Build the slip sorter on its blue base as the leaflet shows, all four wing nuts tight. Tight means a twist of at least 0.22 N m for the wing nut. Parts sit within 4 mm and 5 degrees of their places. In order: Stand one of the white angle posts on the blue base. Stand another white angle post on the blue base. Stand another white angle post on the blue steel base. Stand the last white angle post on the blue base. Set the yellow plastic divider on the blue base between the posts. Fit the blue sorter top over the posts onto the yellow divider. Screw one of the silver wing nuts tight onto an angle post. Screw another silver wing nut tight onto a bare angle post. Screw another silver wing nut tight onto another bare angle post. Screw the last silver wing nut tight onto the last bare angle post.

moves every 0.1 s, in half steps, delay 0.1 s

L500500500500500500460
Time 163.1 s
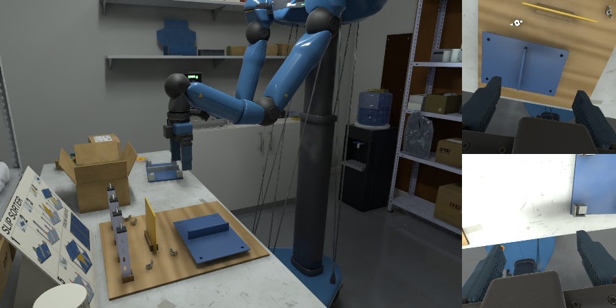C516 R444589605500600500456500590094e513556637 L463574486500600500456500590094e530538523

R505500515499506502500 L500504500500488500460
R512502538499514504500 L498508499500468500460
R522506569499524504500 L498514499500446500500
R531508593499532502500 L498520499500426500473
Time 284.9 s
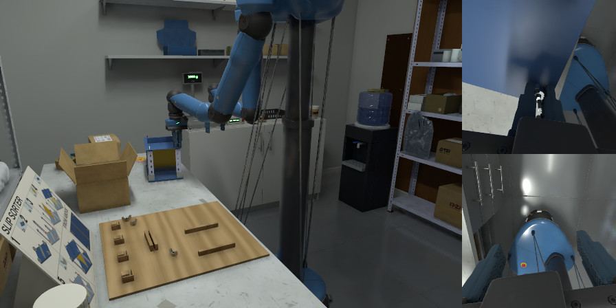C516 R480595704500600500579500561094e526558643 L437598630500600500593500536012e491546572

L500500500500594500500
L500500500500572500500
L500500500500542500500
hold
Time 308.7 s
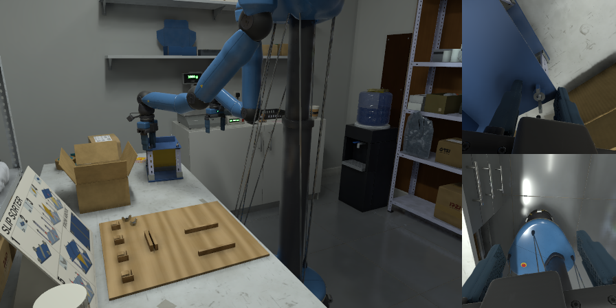C516 R480595704500600500579500561094e526558643 L405598621500600500458500409043e470533575

L500500498500436500500
L500500498500410500500
L500500500500392500500
L502500502500384500500
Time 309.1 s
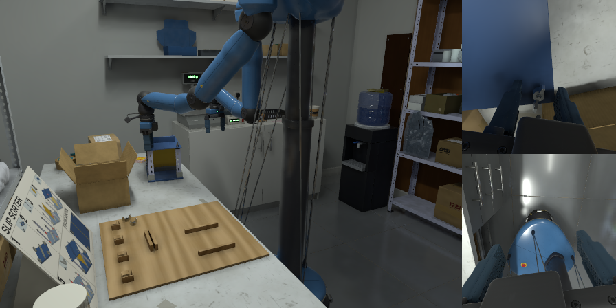C516 R480595704500600500579500561094e526558643 L405598621500600500510500400043e470533575

L502500500500382500500
L500500500500384500500
L500500500500384500500
L500500502500382500500
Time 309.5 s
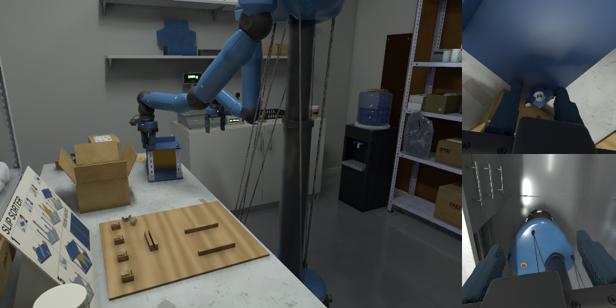C516 R480595704500600500579500561094e526558643 L405598621500600500584500445043e470533575

L500500502500382500500
L500498500500384500500
L500498500500384500500
L500500500500382500500
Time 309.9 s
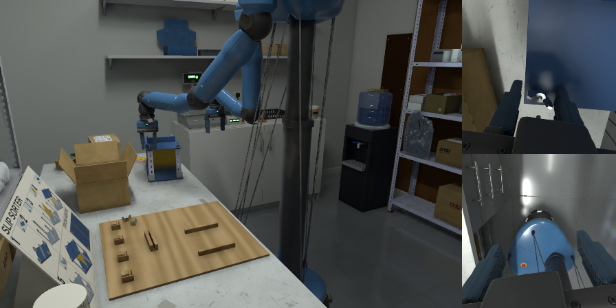C516 R480595704500600500579500561094e526558643 L405598621500600500595500531043e470533575

L500500500500382500500
L500498500500384500500
L500498500500384500500
L500498500500382500500
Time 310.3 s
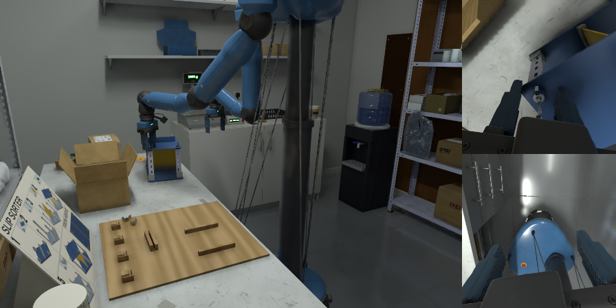C516 R480595704500600500579500561094e526558643 L405598621500600500535500594043e470533575

L500500500500382500500
L500500500500384500500
L500498500500384500500
L500498498500382500500
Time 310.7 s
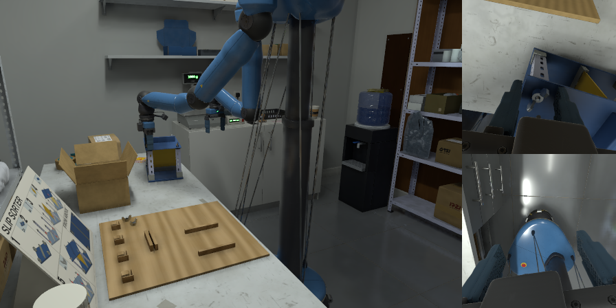C516 R480595704500600500579500561094e526558643 L405598621500600500449500586043e470533576

L500498498500382500500
L502500500500384500500
L502500500500384502500
L500500500500382502500
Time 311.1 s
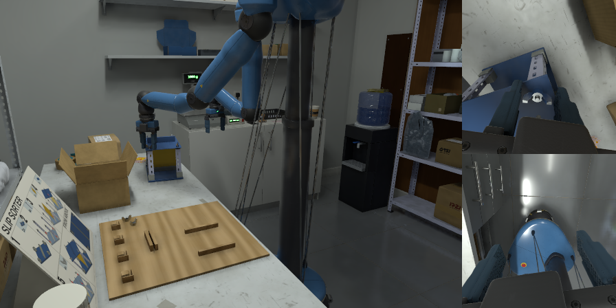C516 R480595704500600500579500561094e526558643 L405598621500600500401500513043e470533575

L500498500500386500500
L500498500500402500500
L500500500500424500460
L500500500500458500460
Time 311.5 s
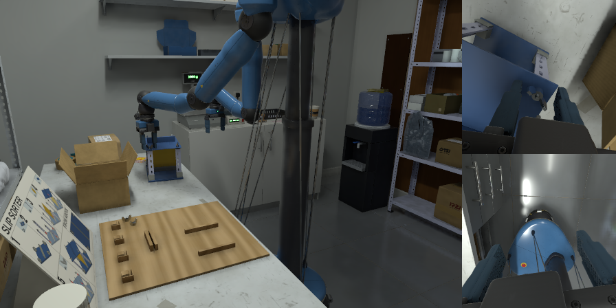C516 R480595704500600500579500561094e526558643 L405598621500600500421500439043e470533575

L500498500500486500460
hold
L502500500500500500466
hold
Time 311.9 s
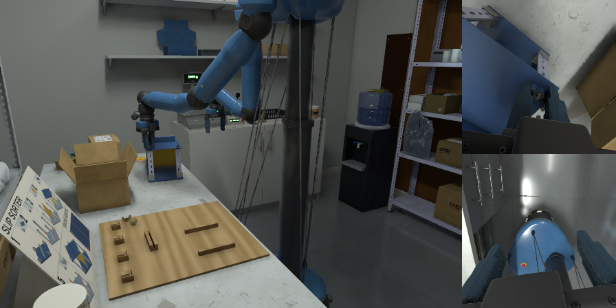C516 R480595704500600500579500561094e526558643 L405597621500600500429500429014e470533575

hold
L500500500
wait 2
L500500500500532500500
L500500500500566500500
